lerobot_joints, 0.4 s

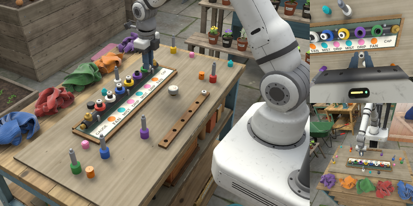R joints 6 33 102 0 45 -13, 595 -59 132, -1 0 -100, 12 -99 0, 18. Torso joints 537. Base. Camera -104 746 752, 51 -61 -61, -78 -62 -4
{"j1.pos": 6.3, "j2.pos": 33.3, "j3.pos": 101.9, "j4.pos": 0.0, "j5.pos": 45.2, "j6.pos": -12.9, "grip.pos": 17, "t1.pos": 537.2, "forward.pos": 0.0, "left.pos": 0.0, "turn_left.pos": 0.0}

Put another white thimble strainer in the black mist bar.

{"j1.pos": 5.1, "j2.pos": 40.4, "j3.pos": 90.1, "j4.pos": 0.1, "j5.pos": 49.4, "j6.pos": -11.8, "grip.pos": 14, "t1.pos": 537.3, "forward.pos": 0.0, "left.pos": 0.0, "turn_left.pos": 0.0}
